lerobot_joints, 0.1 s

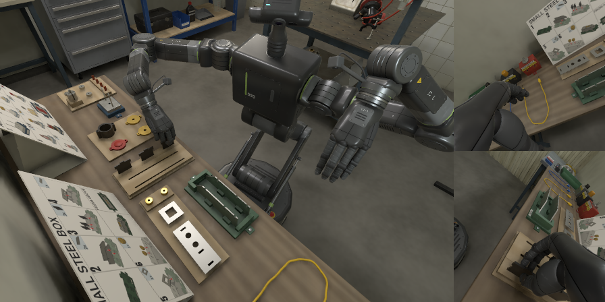R joints 94 65 -82 114 112 -64 -35, 420 -193 910, -1 0 -100, 18 98 0, 9, tips 15 35 125, 24 58 126, 6 59 126, -10 41 66, -22 39 60. L joints 152 75 -95 115 100 -99 41, 372 339 1158, 0 0 -100, -100 0 0, 96, tips 15 12 123, 21 -106 124, 4 -106 125, -13 -107 122, -28 -104 102. Torso joints 210. Base. Camera 837 361 1598, -55 -37 -75, -60 80 4
{"right_j1.pos": 94.2, "right_j2.pos": 65.2, "right_j3.pos": -82.3, "right_j4.pos": 113.6, "right_j5.pos": 111.5, "right_j6.pos": -63.7, "right_j7.pos": -34.8, "right_grip.pos": 9, "right_thumb_x.pos": 14.9, "right_thumb_y.pos": 34.9, "right_thumb_z.pos": 124.6, "right_index_x.pos": 23.9, "right_index_y.pos": 58.4, "right_index_z.pos": 125.7, "right_middle_x.pos": 6.4, "right_middle_y.pos": 59.3, "right_middle_z.pos": 125.5, "right_ring_x.pos": -10.2, "right_ring_y.pos": 40.7, "right_ring_z.pos": 65.6, "right_little_x.pos": -21.5, "right_little_y.pos": 39.1, "right_little_z.pos": 59.5, "left_j1.pos": 152.0, "left_j2.pos": 74.8, "left_j3.pos": -94.7, "left_j4.pos": 115.0, "left_j5.pos": 99.7, "left_j6.pos": -99.4, "left_j7.pos": 40.8, "left_grip.pos": 100, "left_thumb_x.pos": 15.0, "left_thumb_y.pos": 12.0, "left_thumb_z.pos": 123.1, "left_index_x.pos": 21.1, "left_index_y.pos": -105.7, "left_index_z.pos": 124.2, "left_middle_x.pos": 4.0, "left_middle_y.pos": -106.2, "left_middle_z.pos": 125.3, "left_ring_x.pos": -12.5, "left_ring_y.pos": -106.9, "left_ring_z.pos": 121.5, "left_little_x.pos": -28.1, "left_little_y.pos": -104.4, "left_little_z.pos": 102.2, "t1.pos": 209.5, "forward.pos": 0.0, "left.pos": 0.0, "turn_left.pos": 0.0}

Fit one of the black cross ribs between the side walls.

{"right_j1.pos": 94.2, "right_j2.pos": 65.2, "right_j3.pos": -82.3, "right_j4.pos": 113.7, "right_j5.pos": 111.5, "right_j6.pos": -63.7, "right_j7.pos": -34.8, "right_grip.pos": 0, "right_thumb_x.pos": 14.9, "right_thumb_y.pos": 39.9, "right_thumb_z.pos": 124.6, "right_index_x.pos": 23.9, "right_index_y.pos": 52.4, "right_index_z.pos": 125.7, "right_middle_x.pos": 6.4, "right_middle_y.pos": 53.3, "right_middle_z.pos": 125.5, "right_ring_x.pos": -10.3, "right_ring_y.pos": 40.7, "right_ring_z.pos": 65.7, "right_little_x.pos": -20.8, "right_little_y.pos": 39.3, "right_little_z.pos": 58.9, "left_j1.pos": 152.0, "left_j2.pos": 74.8, "left_j3.pos": -94.7, "left_j4.pos": 115.0, "left_j5.pos": 99.7, "left_j6.pos": -99.4, "left_j7.pos": 40.8, "left_grip.pos": 100, "left_thumb_x.pos": 15.0, "left_thumb_y.pos": 12.0, "left_thumb_z.pos": 123.1, "left_index_x.pos": 21.1, "left_index_y.pos": -105.7, "left_index_z.pos": 124.2, "left_middle_x.pos": 4.0, "left_middle_y.pos": -106.2, "left_middle_z.pos": 125.3, "left_ring_x.pos": -12.5, "left_ring_y.pos": -106.9, "left_ring_z.pos": 121.5, "left_little_x.pos": -28.1, "left_little_y.pos": -104.4, "left_little_z.pos": 102.2, "t1.pos": 209.5, "forward.pos": 0.0, "left.pos": 0.0, "turn_left.pos": 0.0}
